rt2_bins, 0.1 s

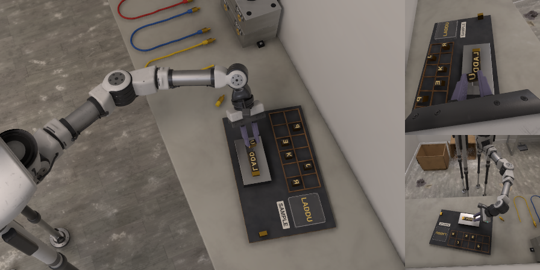R 825 -335 944, -25 -62 -74, -93 37 0, 23. Camera 274 -729 2444, 27 31 -91, 74 -67 -1

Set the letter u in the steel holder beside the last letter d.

0 127 128 126 128 128 118 230
